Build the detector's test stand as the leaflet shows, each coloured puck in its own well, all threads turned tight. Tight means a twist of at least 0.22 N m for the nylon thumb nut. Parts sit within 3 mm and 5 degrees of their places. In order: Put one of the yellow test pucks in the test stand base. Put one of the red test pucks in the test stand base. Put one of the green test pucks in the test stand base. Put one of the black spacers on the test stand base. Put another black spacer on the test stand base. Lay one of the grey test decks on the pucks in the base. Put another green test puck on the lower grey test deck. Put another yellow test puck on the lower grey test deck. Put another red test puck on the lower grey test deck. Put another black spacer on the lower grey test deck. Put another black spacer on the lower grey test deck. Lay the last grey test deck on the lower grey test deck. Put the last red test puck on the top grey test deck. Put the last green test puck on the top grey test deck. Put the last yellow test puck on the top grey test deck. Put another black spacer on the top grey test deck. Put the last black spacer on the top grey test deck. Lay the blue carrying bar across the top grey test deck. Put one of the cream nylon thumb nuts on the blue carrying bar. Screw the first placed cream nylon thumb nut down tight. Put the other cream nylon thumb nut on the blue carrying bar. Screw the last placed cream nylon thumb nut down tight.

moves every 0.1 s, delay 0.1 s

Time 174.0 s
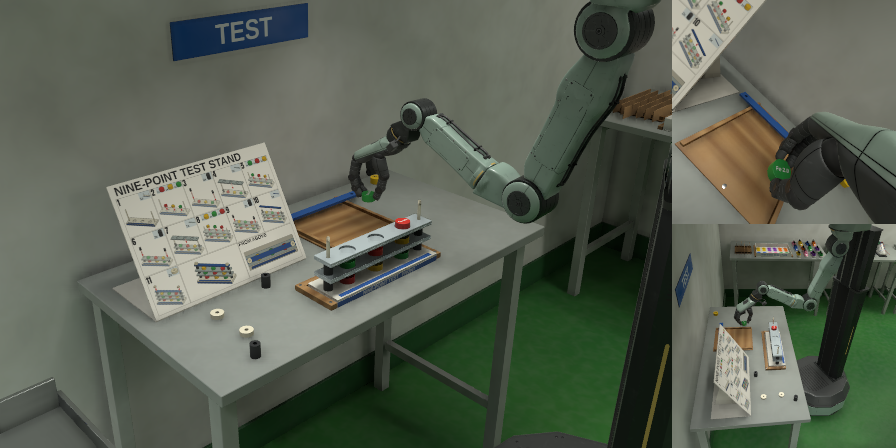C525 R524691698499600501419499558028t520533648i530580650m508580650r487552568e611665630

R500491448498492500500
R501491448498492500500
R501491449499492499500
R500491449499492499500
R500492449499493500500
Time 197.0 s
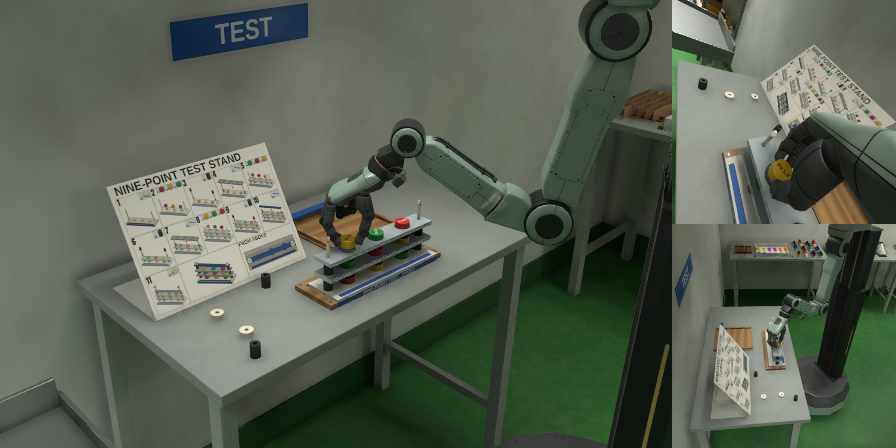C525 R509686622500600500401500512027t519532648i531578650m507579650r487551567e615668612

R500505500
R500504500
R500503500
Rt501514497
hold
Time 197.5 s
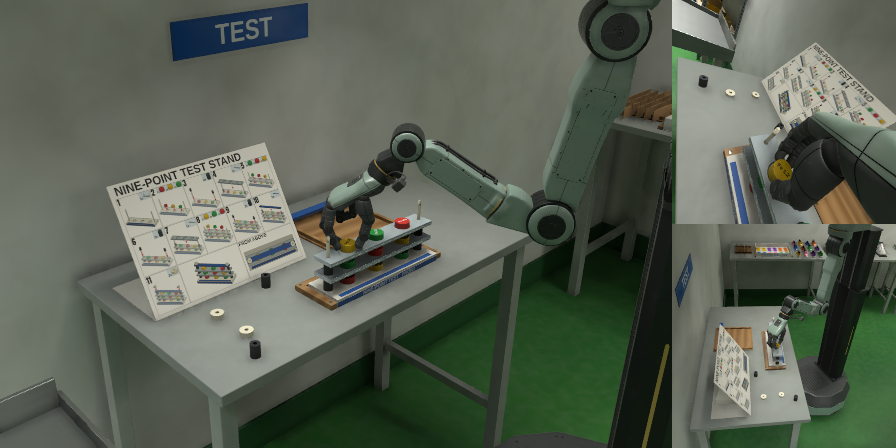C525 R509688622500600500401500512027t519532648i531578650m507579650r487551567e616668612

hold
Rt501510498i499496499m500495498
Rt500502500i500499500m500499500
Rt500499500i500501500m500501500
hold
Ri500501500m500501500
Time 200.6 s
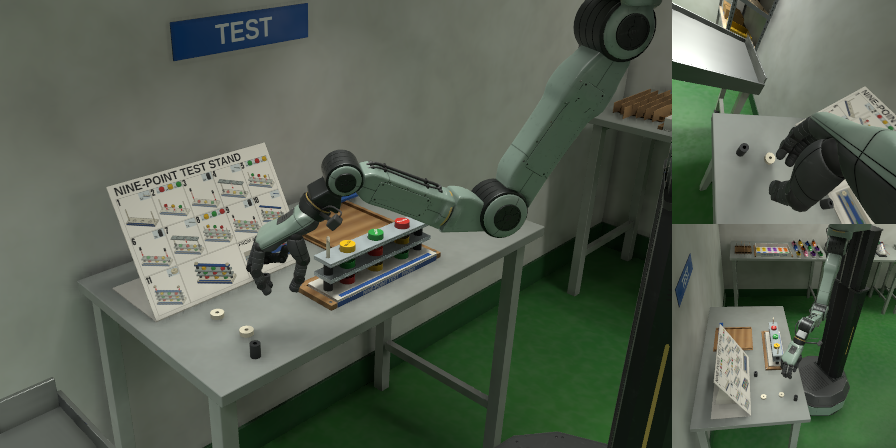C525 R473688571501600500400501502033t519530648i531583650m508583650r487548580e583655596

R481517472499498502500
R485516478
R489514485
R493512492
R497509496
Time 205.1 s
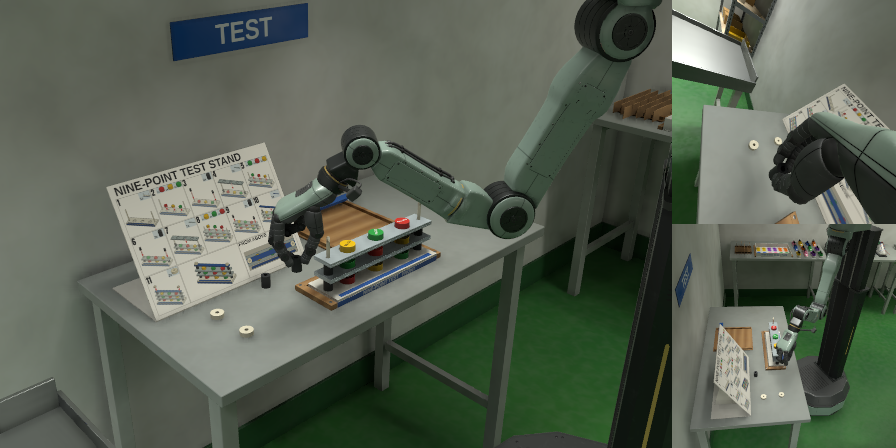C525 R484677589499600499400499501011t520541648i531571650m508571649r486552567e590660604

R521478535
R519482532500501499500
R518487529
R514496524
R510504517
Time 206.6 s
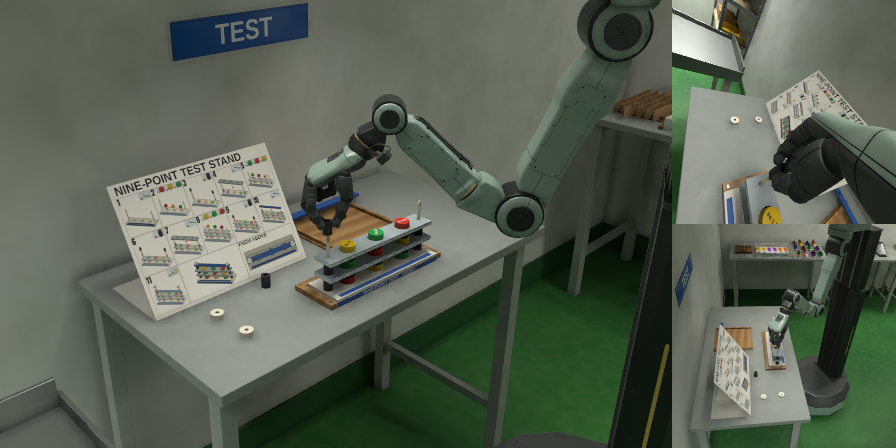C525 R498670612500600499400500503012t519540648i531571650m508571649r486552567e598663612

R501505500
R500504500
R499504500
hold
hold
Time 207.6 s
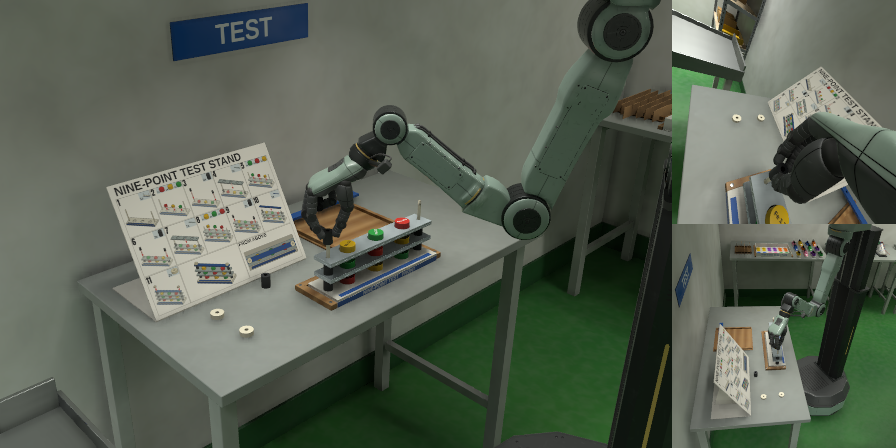C525 R498677612499600497400499503012t519540648i531571650m508571649r486552567e603665612

R500514500
R501510500
R500505500
hold
R500500500
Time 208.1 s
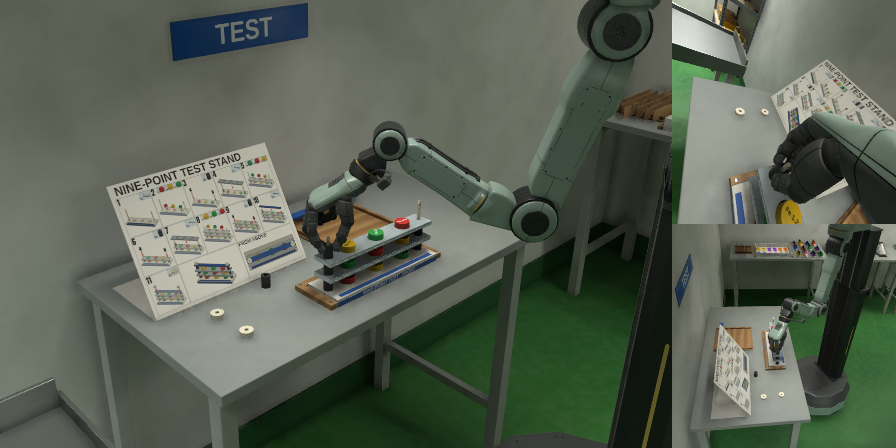C525 R498685612499600497400499503012t520541648i531571650m508571650r486552567e606666611

hold
Rt500507498i499496499m500497499
Rt500502500i500499500m500499500
Rt500499500i500501500m500501500
hold
Ri500501500m500501500
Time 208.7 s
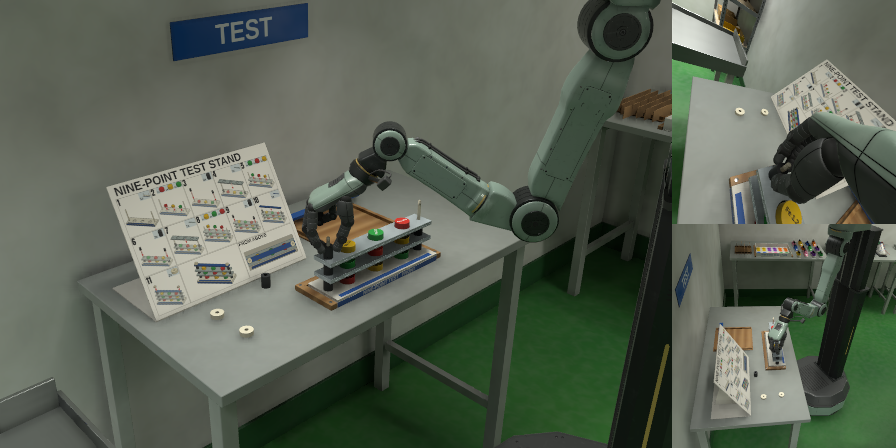C525 R498685612499600497400499503014t520539649i531572650m508572650r486552567e606666611

Rt500499500i500501500m500501500
Rt500497500i500503500m500503500
Rt500496500i500504500m500504500
Rt500497500m500504500r500499501
Rt500499500m500502500r500498506
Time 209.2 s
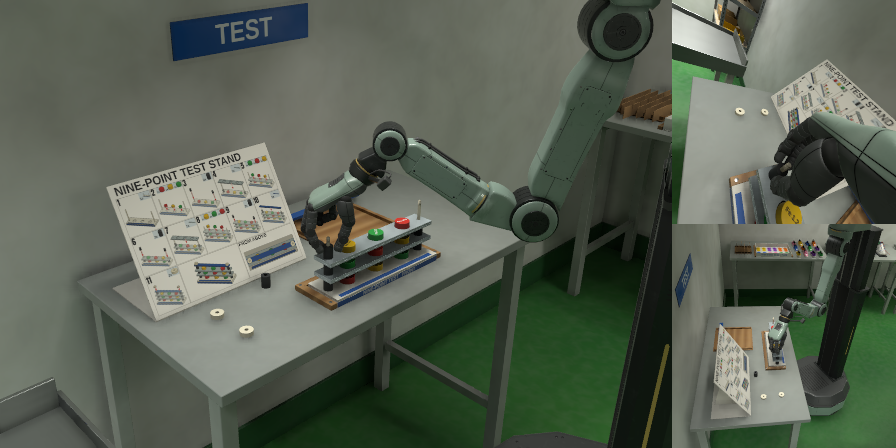C525 R498685612499600497400499503021t520536649i531576650m508576650r486552567e606666611

R500498500t500499500m500501500r501497508
R500490500t500496500i499504500m500504500r501497508
R500479500r500499506
R499468500500498500500r500500504
R498463500500496500500i500501500
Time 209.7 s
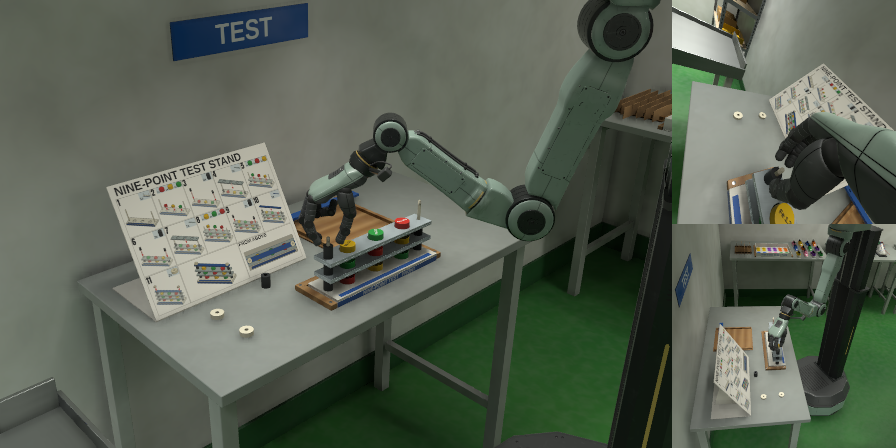C525 R498678612499600497400499503030t519532649i530581650m508581650r486548578e604665612

R494465502500493500500
R489474504500491499500t500499500i500501500m500501500r500500501
R482490506500489499500
R476505508500488500500t500499500
R472519509501487500500
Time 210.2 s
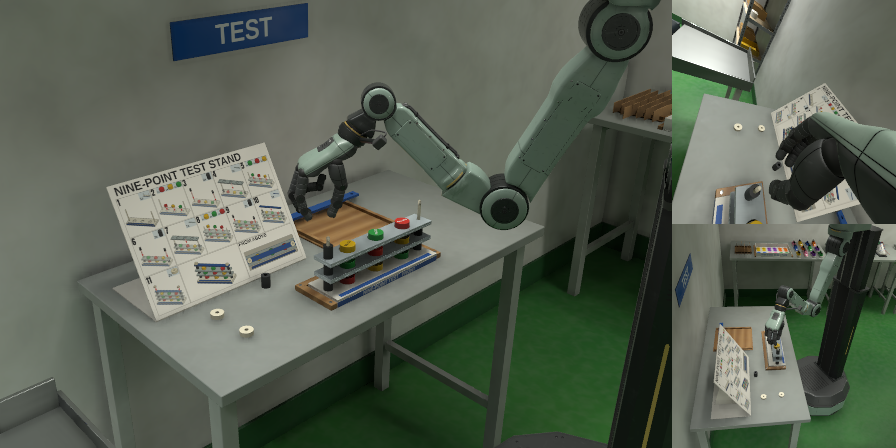C525 R492666614500600497401499486032t519531649i530582650m508582650r487548580e591660615

R471528510501485500500
R471531510500484501500
R471532509500483501500
R472531509501484501500
R473530509501485501500
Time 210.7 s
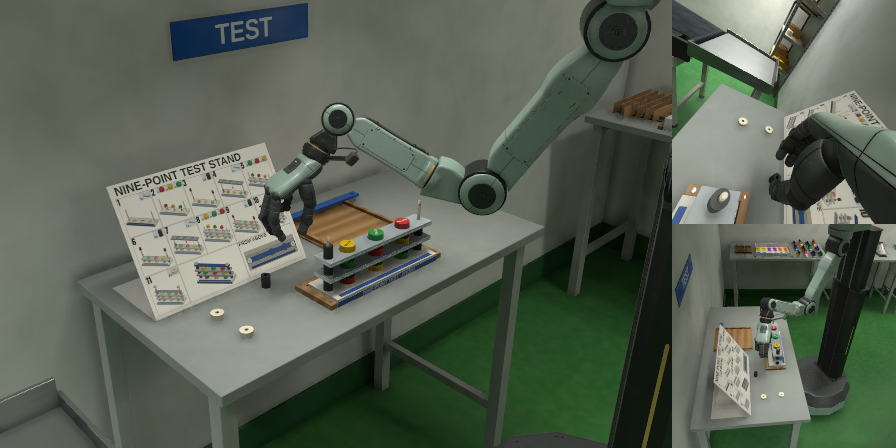C525 R476681619501600499410500457032t519531649i530582650m508582650r487548580e581654620

R476528508500486501500
R478527507500487501500
R482524506501489502500
R486521505501492502500
R492516503500496501500
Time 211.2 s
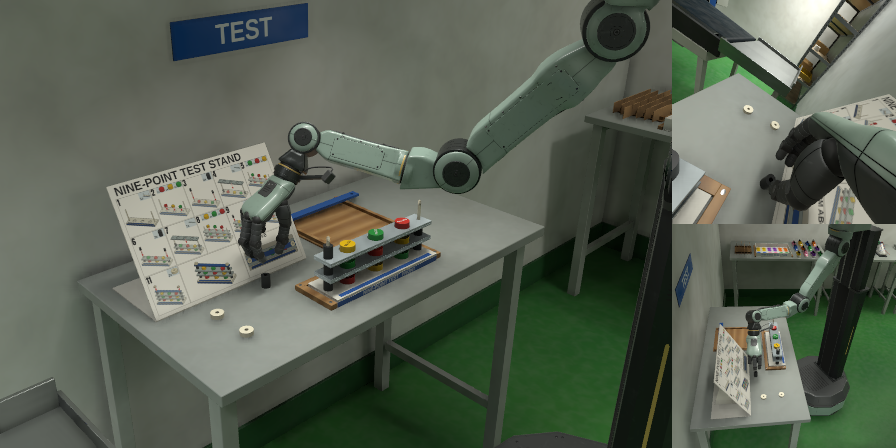C525 R464695623500600500423500436032t519531649i530582650m508582650r487548580e568644626

R496512501
R499507500
hold
R500500500
hold
hold
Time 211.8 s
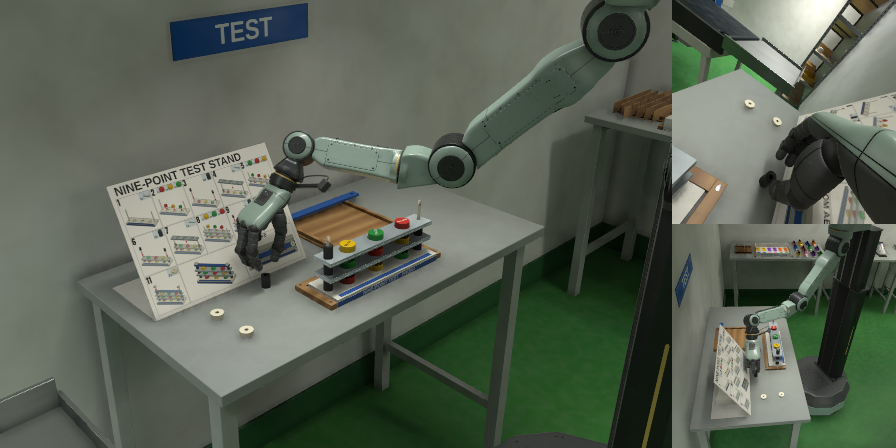C525 R462700624500600499424500435032t519530649i530582650m508582650r487548580e565642627

R500506500
R500514501
R500518501
R500517500t500501500i500498500m500499500
R500513500t500503500
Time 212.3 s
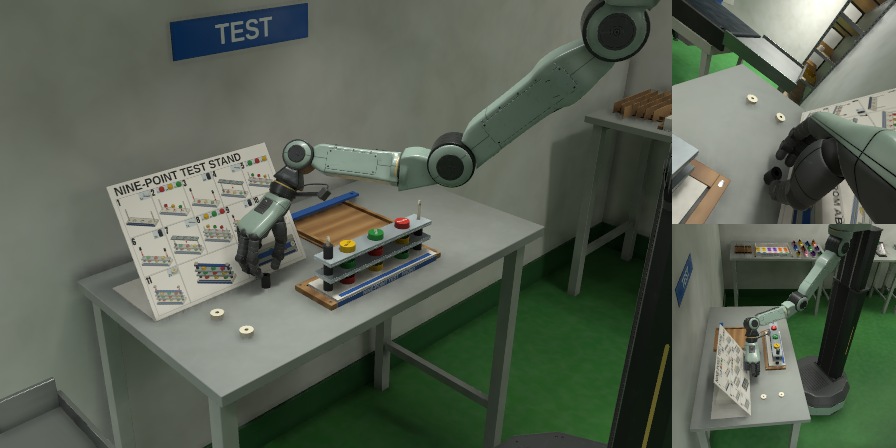C525 R462707624500600499424500435032t519531649i530582650m508582650r487548580e565641627

R501509500t500501500i500499500
Rm500499500
R500501500
hold
Rt500502500i500497500m500497500
Rt500506500i500493500m500494500
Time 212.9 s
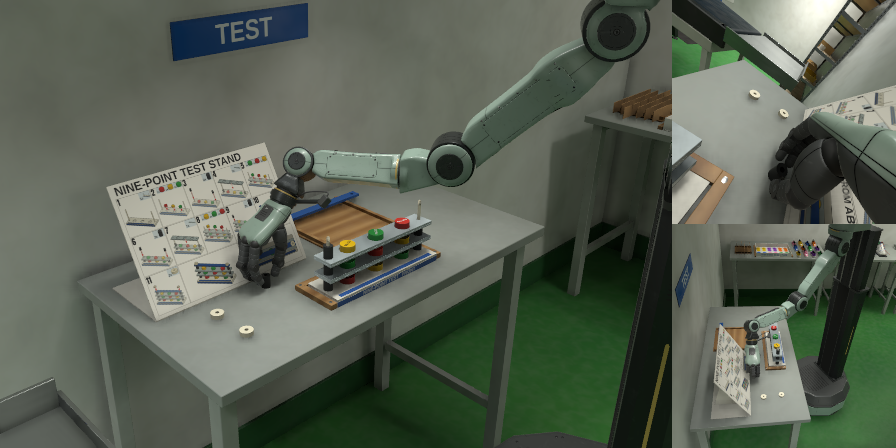C525 R462709624500600499424500435029t519532649i530580650m508580650r487548580e564641627

Rt500509500i500490500m500491500
Rt500510500i500494500m500495500
Rt500504500i500495500m500495500
Rt501502499i500497499m500498499
Rt501507497i499494498m499495498r500500497
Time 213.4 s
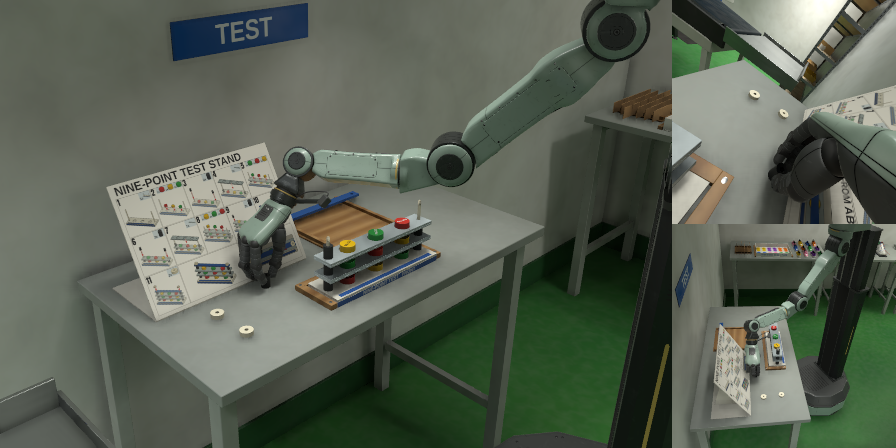C525 R462709624500600499424500435014t519539649i531572651m509572650r487548580e564641627

Rt502514495i499493497m499494497r500500496
hold
Rt502514496i498492497m500494497r500500497
Rt501513496i498491497r500500497
Rm500494498r500500497
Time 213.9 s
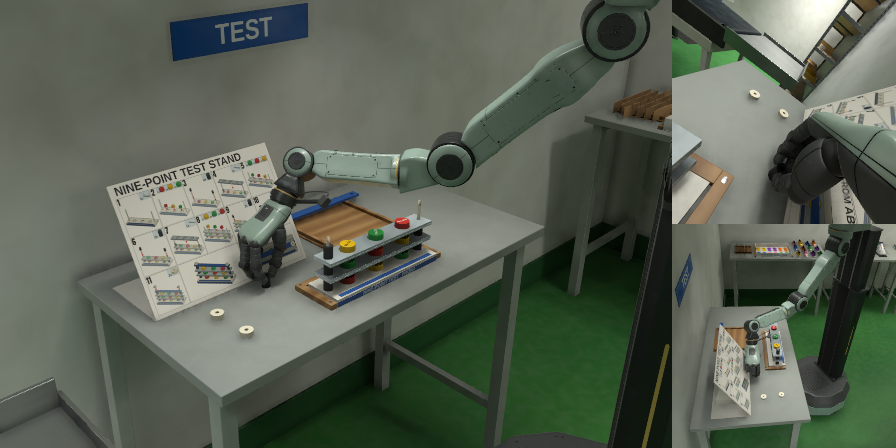C525 R462709624500600499424500435011t520541648i531571650m508570649r487549575e564641627

Rr500501497
R501496501r500501497
R504486502501501500500
R508479503501504500500r500501497
R516479506500507500500
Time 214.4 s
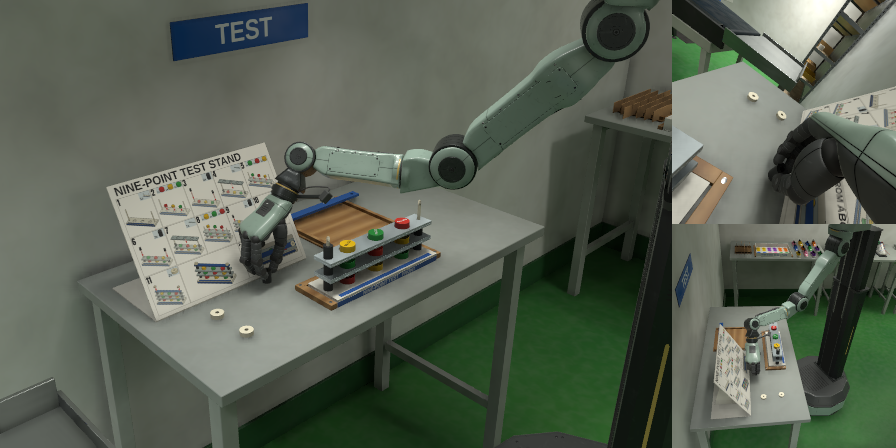C525 R463705624500600500423500436011t519541648i531571650m508570649r487550571e566642627

R521480509499510500500
R525481510500511499500r500501498
R530482512500512499500
R534484514500514499500
R539484516500516499500
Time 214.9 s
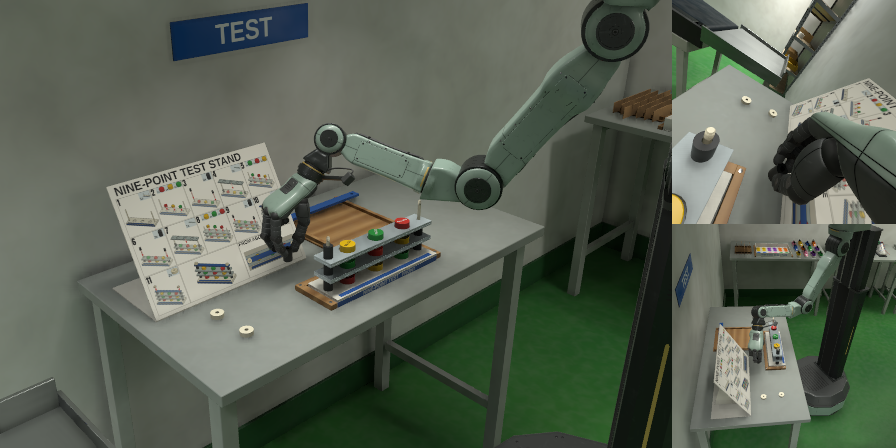C525 R477694630499600500412499453011t519541648i531571650m508570649r486551567e580653625

R542482518500517499500
R545482519500518499500
R545482519500518499500
R545482519500518499500
R545481519500518499500
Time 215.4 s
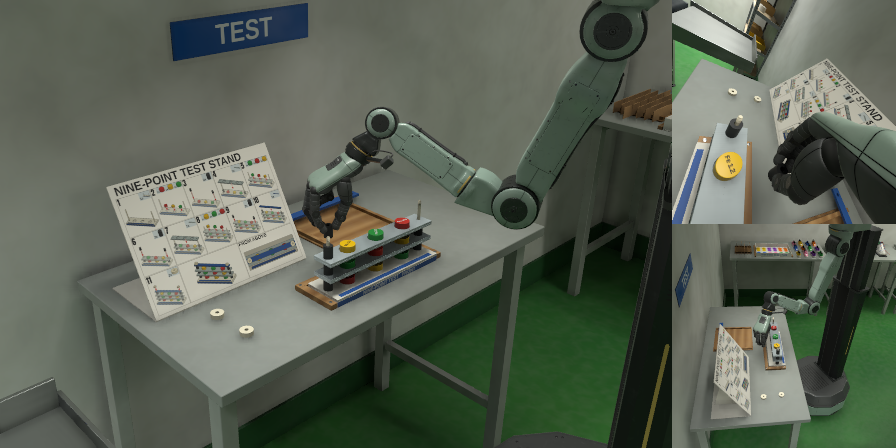C525 R503683641499600500401499488011t519541648i531571650m508570649r486551567e604665621

R545482519500518499500
R545482519500518499500
R545482519500518498500
R544481519500518498500
R544482519500518499500
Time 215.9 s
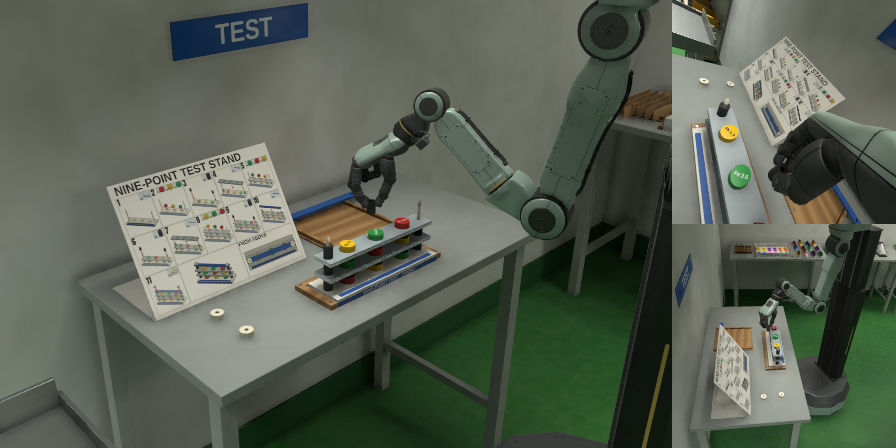C525 R525673651499600500402499519011t519541648i531571650m508570649r486551567e616668618

R544483519500517499500
R541485518500516498500
R536489516500514498500
R529497513501510499500
R523506510501506499500
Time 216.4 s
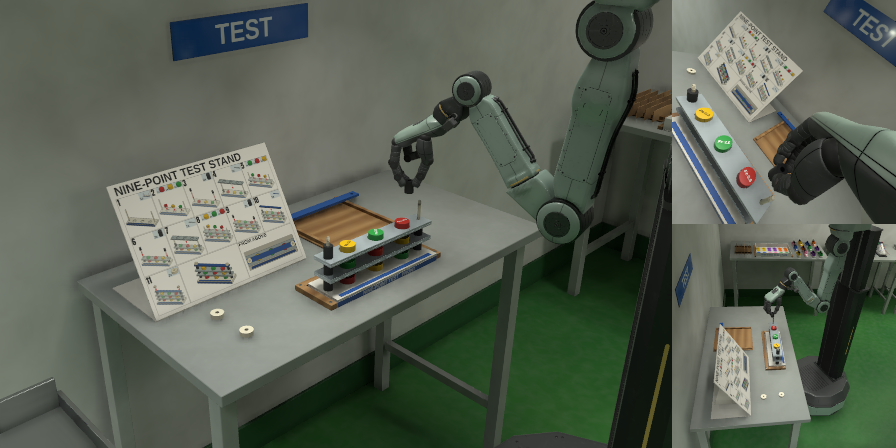C525 R547665660499600500412499547011t519541648i531571650m508570649r486551567e625669615

R514510506
R506511503500501499500
R501507501
R500503500500500499500
hold
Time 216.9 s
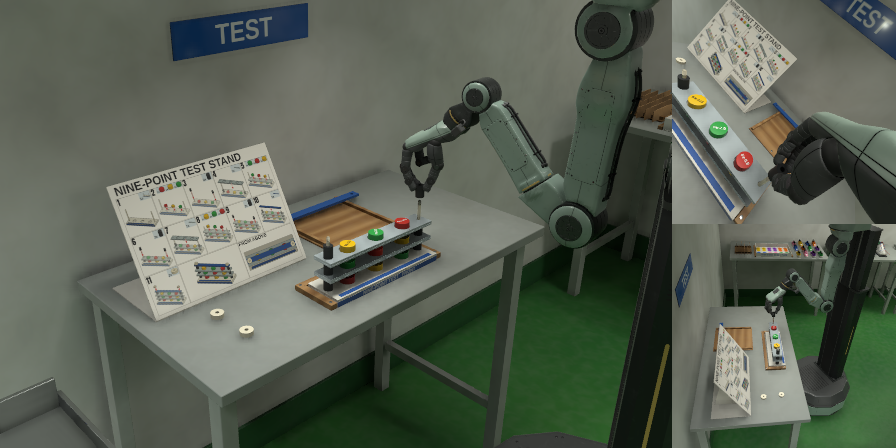C525 R553670662500600500414500551011t519541648i531571650m508570649r486551567e631670611

hold
hold
R500502500501500501500
R501504500501500502500
R501505499501500502500
R501505500
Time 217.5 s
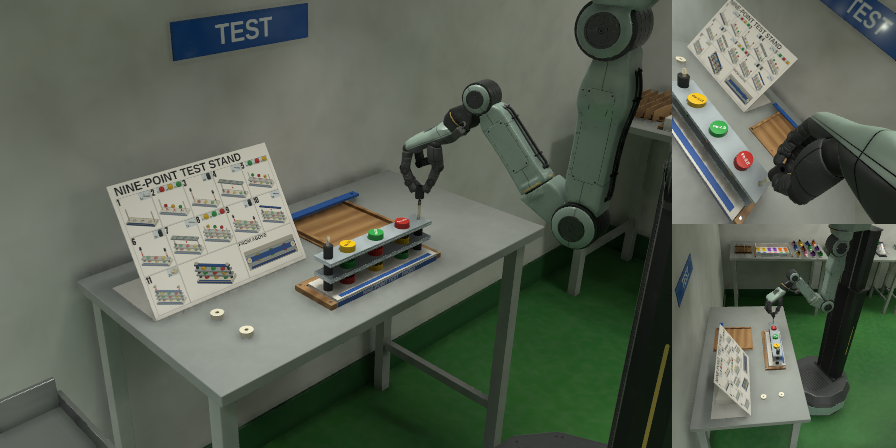C525 R553671662499600501414498550011t519541648i531571650m508570649r486551567e633670610

R500505500
R500504500
R500504500
hold
hold
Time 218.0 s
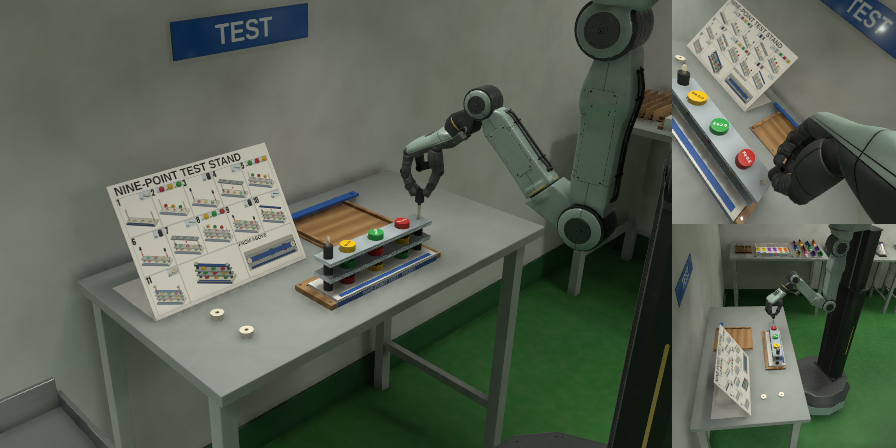C525 R553673662498600501414497550011t519541648i531571650m508570649r486551567e635670608

hold
R500510500
R500519500
R500521500
R500519500
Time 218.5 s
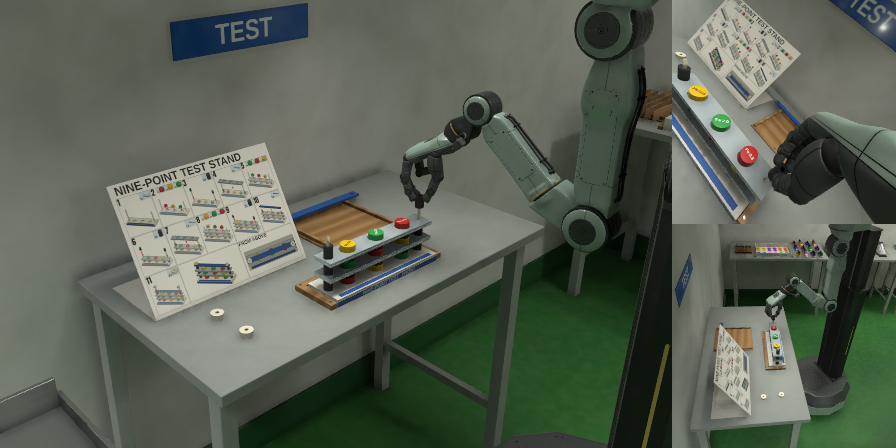C525 R553678662498600501414498550011t519541648i531571650m508570649r486551567e638669606

R500515500
R500510500
R500505500
hold
hold
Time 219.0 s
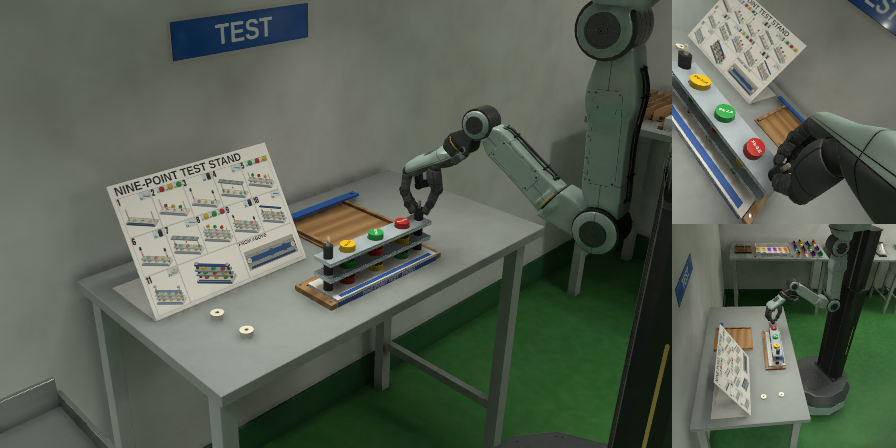C525 R553685662498600501414497550011t519541648i531571650m508570649r486551567e641669603

Rt501510497i499493498m500496498
Rt500503499i499498499m500499499
Rt500499500i500501500m500501500
hold
Ri500501500m500501500
Rt500499500i500501500m500501500
Rt500497500i500503500m500503500
Rt500496500i500503500m500504500
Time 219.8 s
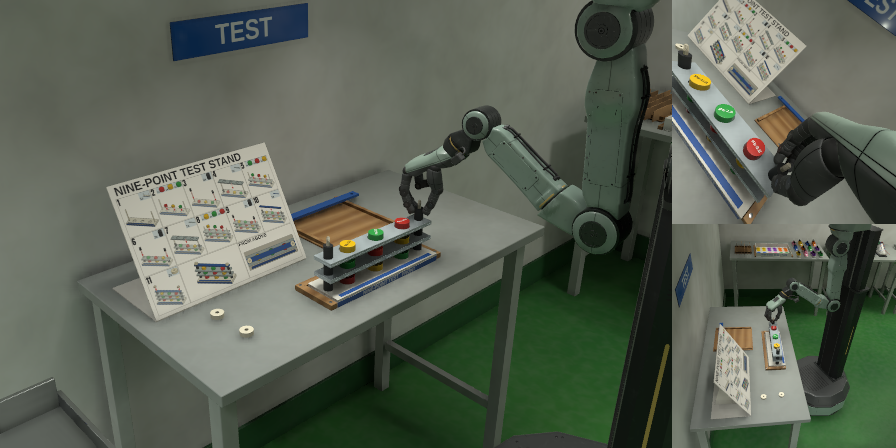C525 R553685662498600501414497550015t519539648i531573650m508572649r486551567e641669603

Rt500498500m500503500
Ri500502500m500503500r500498505
R500498500t500499500i500503500m500503500r500497508
R500488500t500496500i500505500m500505500r500497508
R500477500r500499507
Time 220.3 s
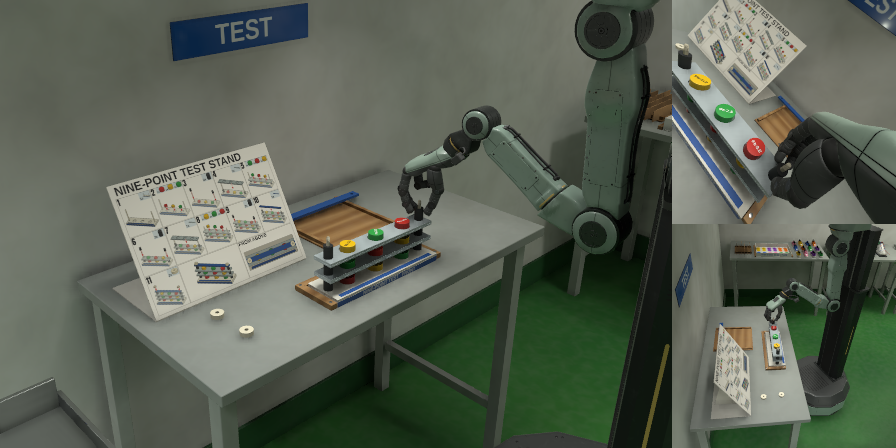C525 R553684662498600501414497550023t519535648i531577650m508577649r487549572e641669603

R499469501500501500500t501497501r500500505
R496467504500502500500
R489477509499502499500
R482490516499503499500t500499500i500502500m500502500
R473504525500504499500t500495500i500505500m500505501
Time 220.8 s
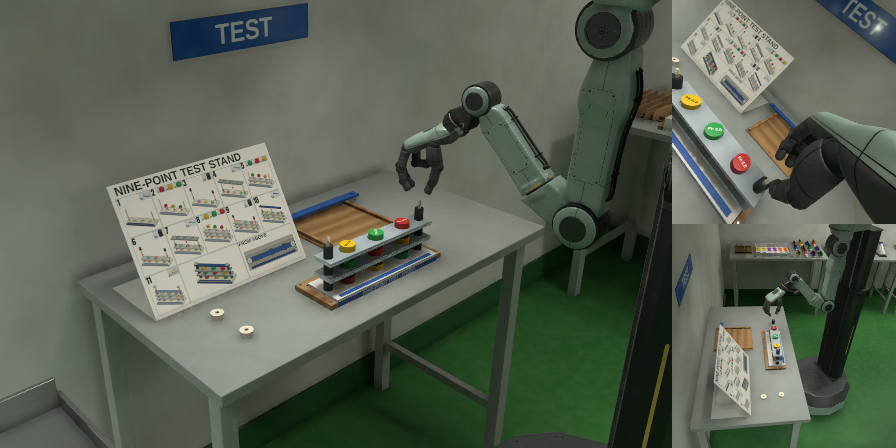C525 R551670664498600501415497552031t520531649i531581650m508581649r487548579e631670611

R465513531500504500500
R462516533500504500500m500503500
R462517534500504500500
R462517534500505501500
R462517534501505501500
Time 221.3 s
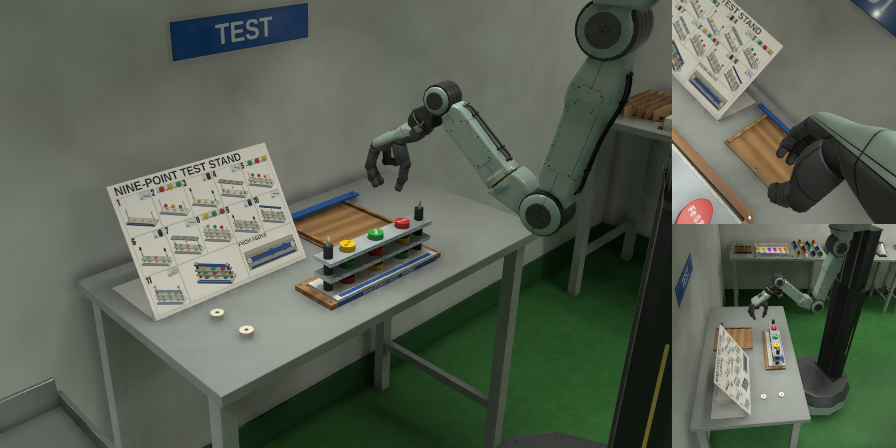C525 R532676680500600500419500559040t519527649i531586650m508586650r487548579e616667623

R462517534501505500500
R462517534501505500500
R462517535501505501500
R462517534501504501500
R464517533501504501500
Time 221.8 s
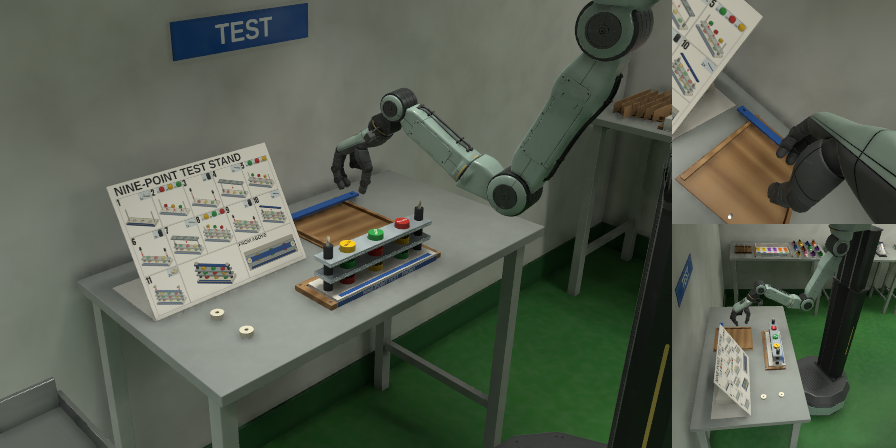C525 R511685699500600499425501566040t519527649i531586650m508586650r487548579e600661635

R465516532501504501500
R468515529501504501500
R471514526501504501500
R477513521501503501500
R483513516501502501500
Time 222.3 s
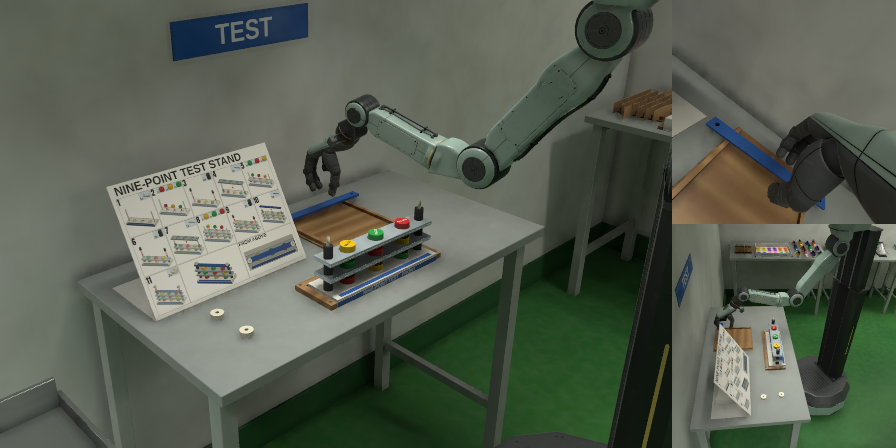C525 R492694716501600499430501571040t519527649i531586650m508586650r487548579e584649647

R490513509
R495512504
R499508501
R500503500
hold
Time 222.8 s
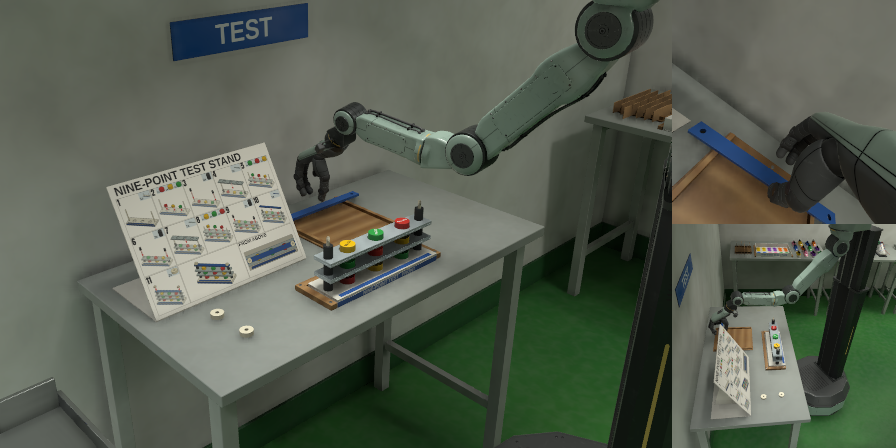C525 R487700721500600499431501572040t519527649i531586650m508586650r487548579e580644650

hold
R500509501
R499518502
R499521502
R500519502
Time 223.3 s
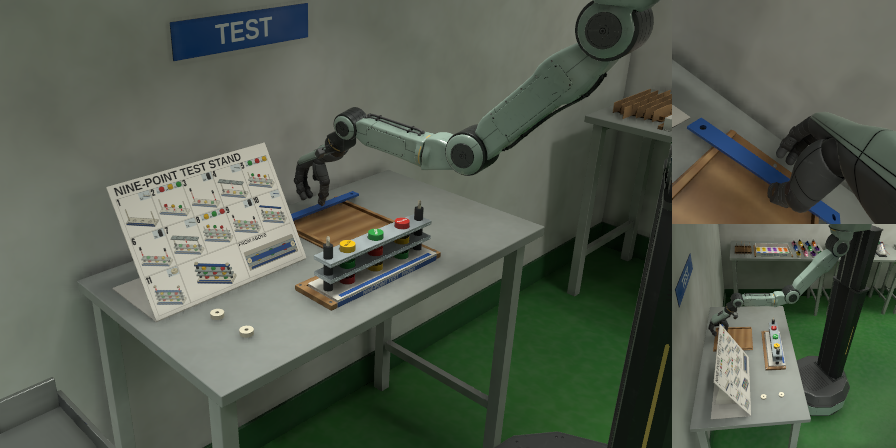C525 R487705721500600500431500572040t519527649i531586650m508586650r487548579e579643651

R500515501
R500510500
hold
hold
R500500500t500503500i500498500m500499500
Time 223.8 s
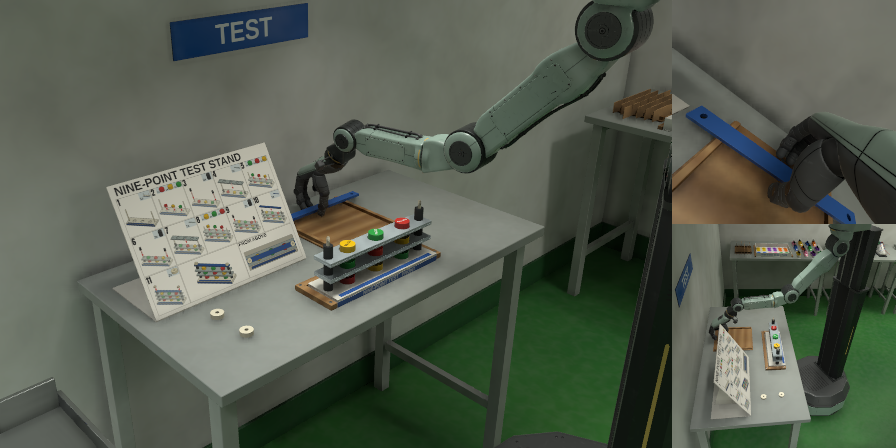C525 R487711721500600500431500572040t519527649i531586650m508586650r487548579e579643651

Rt500507500i500494500m500495500
Rt500510500i500491500m500492500
Rt500511500i500490500m500490500
Rt500505500i499494500m500489500
Rt500501500i499498500m500499500
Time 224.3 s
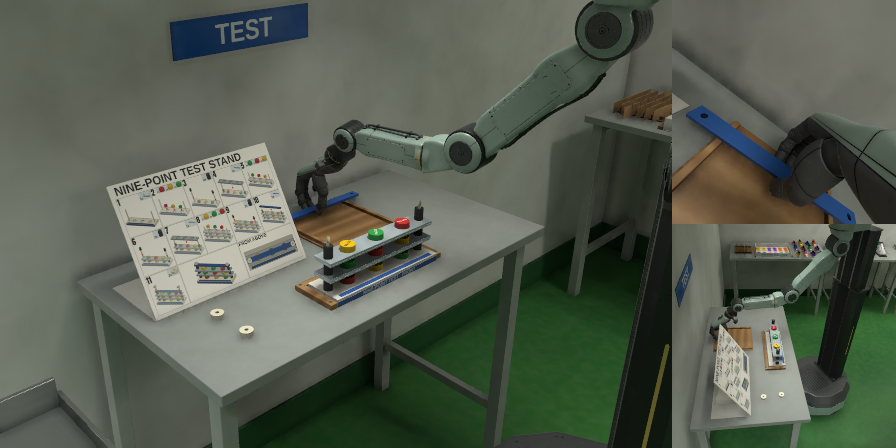C525 R487711721500600500431500572024t520535649i531578650m508578650r487548579e579643651

Rt501511497i499495498m500498498r500500499
Rt502521493i499491497m500494496r500500497
Rt503527490i498488496m499489495r500500496
Ri498487496
Ri498486495m499488495r500500497
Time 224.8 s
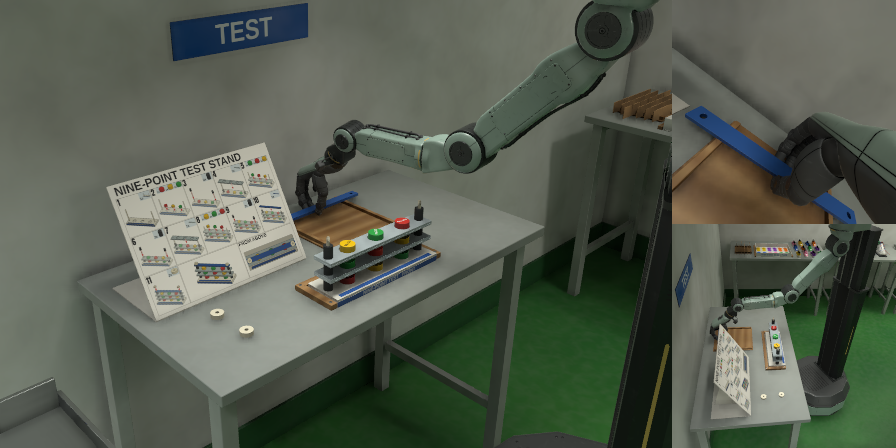C525 R487711721500600500431500572021t520537648i531576650m508577650r487548577e579643651

Ri498486496r500500497
Rt502524492r500500497
R500498499r500501497
R502489498
R505480495r500501497
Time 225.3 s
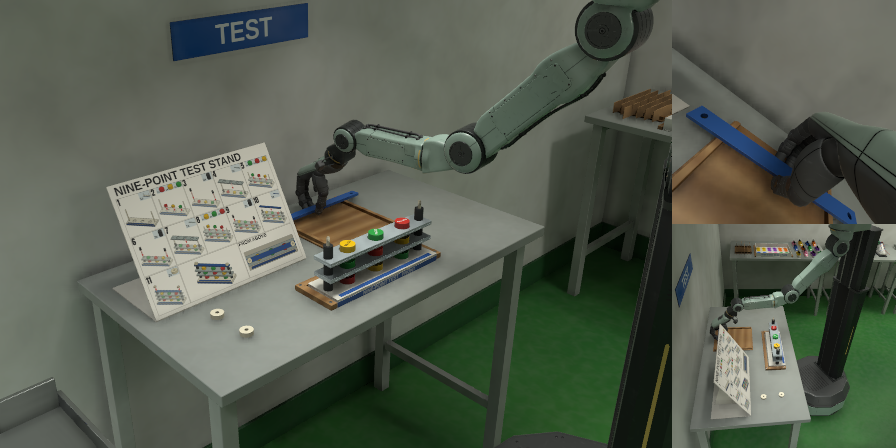C525 R487710721500600500431500573020t519537648i530576650m508577649r487549571e579644650

R511477489
R518477482
R523478478r500502498
R526481474
R529483470
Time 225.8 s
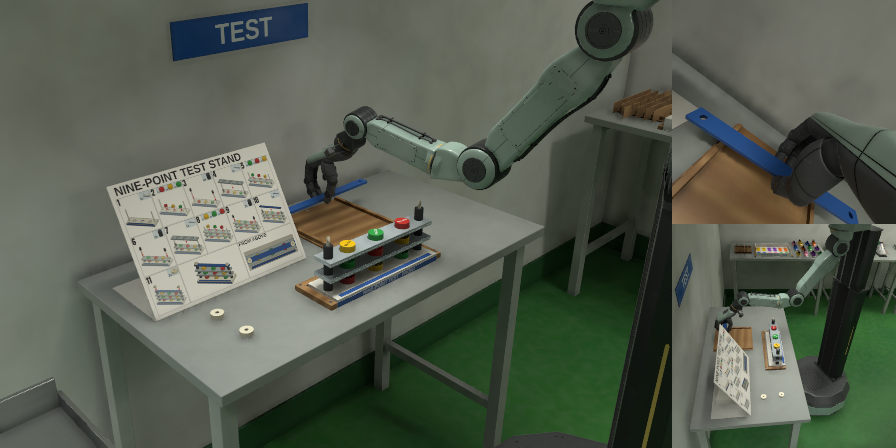C525 R494699714499600500431499573020t519537648i530576650m508577649r486550569e587652644

R532484467
R534483466
R533483464499501499500
R531483462
R526482460
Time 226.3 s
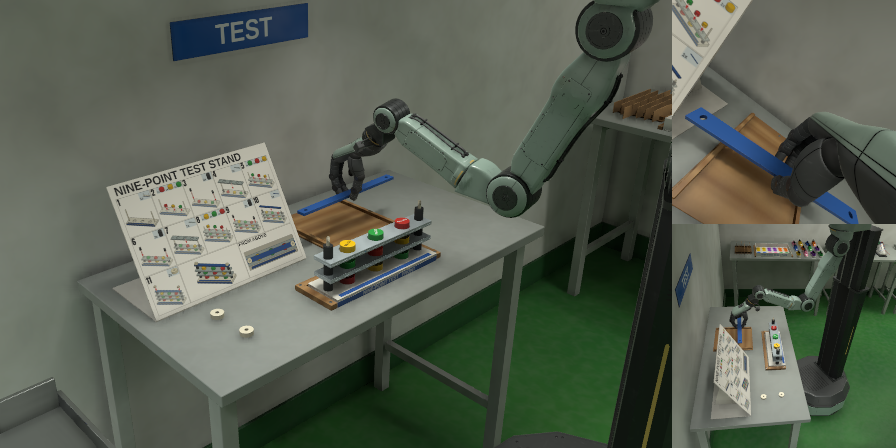C525 R512689696499600501432499573020t519537648i530576650m508577649r486551567e602662631

R521482457
R516483454
R511483452
R506482452
R503483452499501499500
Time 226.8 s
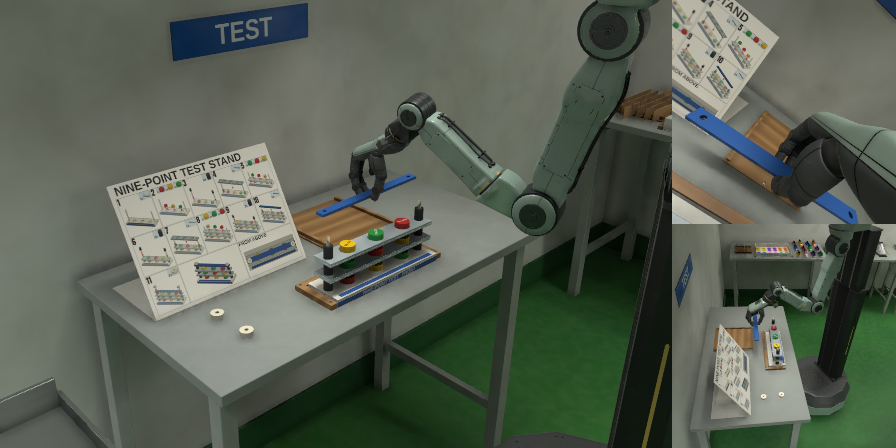C525 R523678670499600501432499573020t519537648i530576650m508577649r486551567e613667618

R502484452
R502485454
R502488458
R502494464499500500500
R501502471
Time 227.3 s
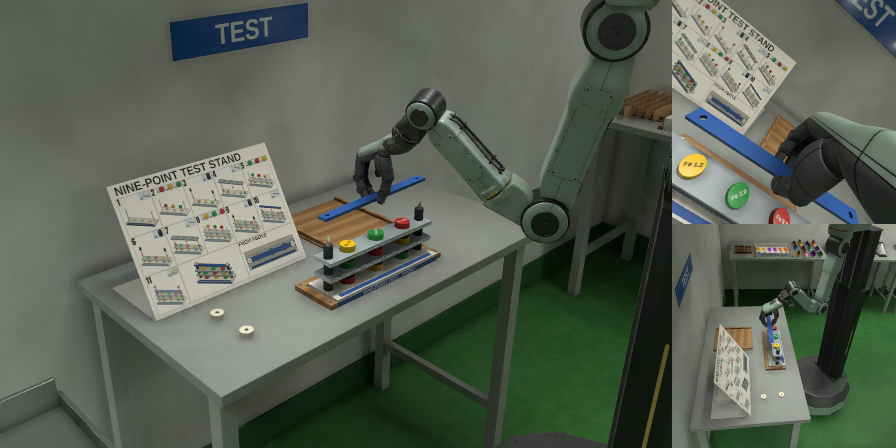C525 R525671647500600501433499574020t519537648i530576650m508577649r486551567e614668613

R501508480
R500510489
R500509496
R500505499
hold
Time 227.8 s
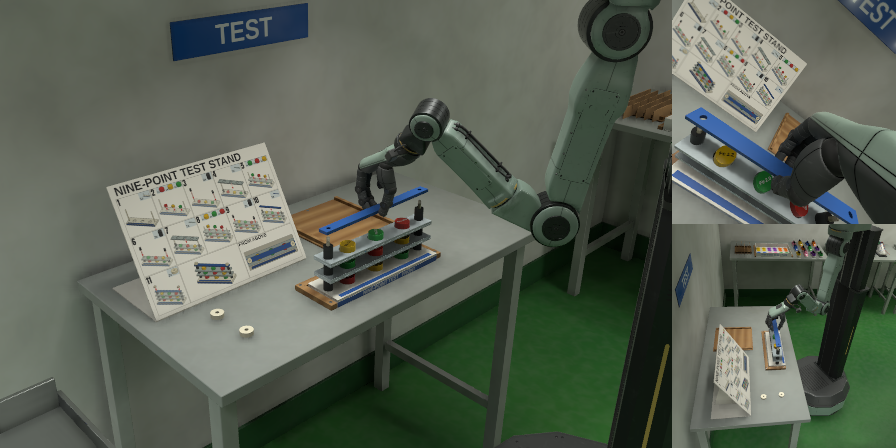C525 R525674638500600500433500574020t519537648i530576650m508577649r486551567e618668611

hold
R500503499500501501500
R501506498499501502500
R501505499499501502500
R500503500
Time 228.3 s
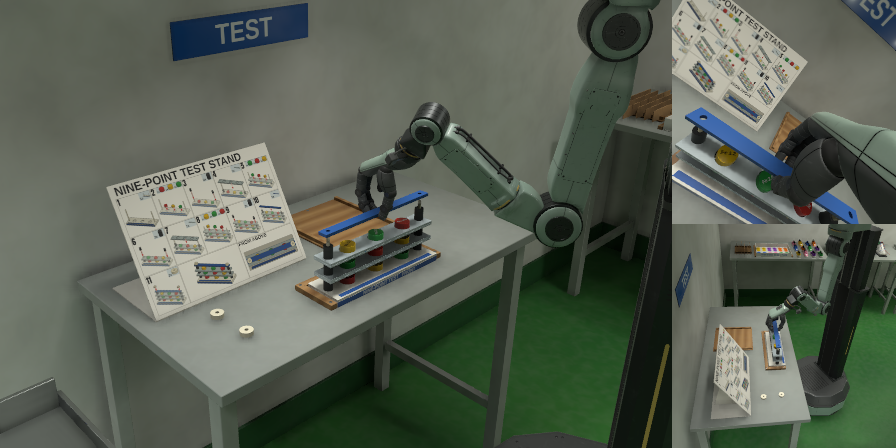C525 R525676637498600499433500575020t519537648i530576650m508577649r486551567e620669611

hold
hold
hold
R501501500501500501500
R501502500502499501500
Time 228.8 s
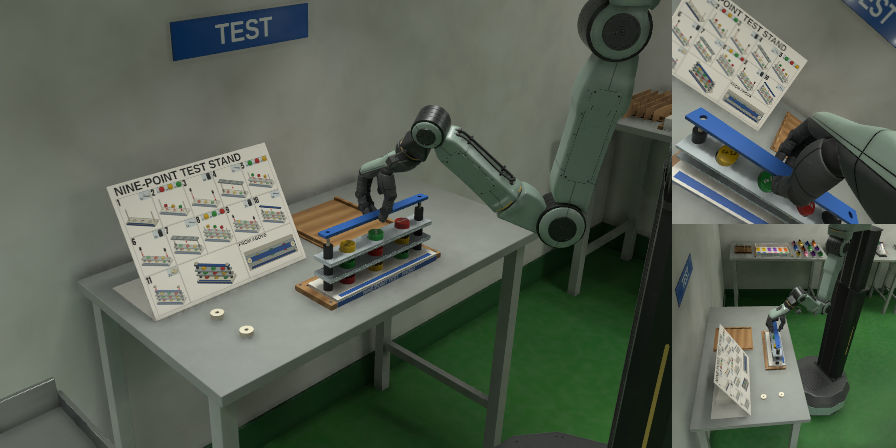C525 R525677637497600499434499575020t519537648i530576650m508577649r486551567e621669610

R501503500
R500504501501500501500
R500504501
hold
hold
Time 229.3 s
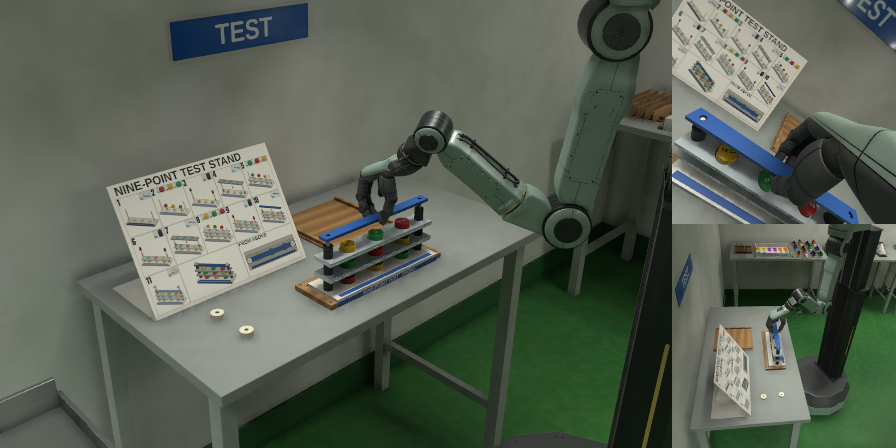C525 R525679637496600501433496575020t519537648i530576650m508577649r486551567e624669610

hold
R500501500
R500503500499500500500
R500505500
R500506500
R500506499
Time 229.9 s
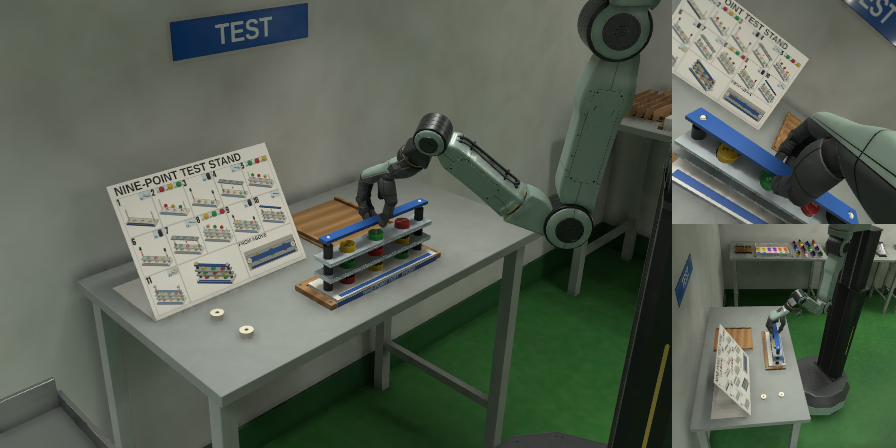C525 R525681637496600500433497575020t519537648i530576650m508577649r486551567e624669610

R500505499
R500503500
hold
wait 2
R500500500t502512497i499493498m500494498
Rt501500500i500499500m500499500
